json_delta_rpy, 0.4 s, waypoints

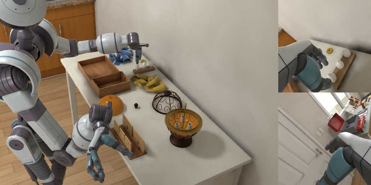R 490 -588 479, 69 -68 -25, -70 -72 0, 119, tips 21 -14 152, 30 130 154, 6 130 155. L 564 761 122, 1 -1 -100, -9 -100 1, 41, tips 21 -27 153, 34 -89 154, 9 -89 155. Base. Camera 558 -1369 1379, 1 80 -59, 100 1 2

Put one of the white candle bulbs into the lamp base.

{"right": {"position": {"x": 0.0, "y": 0.1, "z": 0.1}}, "left": {"position": {"x": -1.6, "y": 0.5, "z": -50.7}, "rotation": {"roll": 0.3, "pitch": 0.4, "yaw": 0.0}, "grip": 0.35, "thumb": {"thumb_x": 0.1, "thumb_y": 0.1, "thumb_z": 0.0}, "middle": {"middle_x": 0.8, "middle_y": 0.4, "middle_z": -0.3}}, "base": {"forward": -0.1, "left": 0.1, "turn_left": 0.0}}
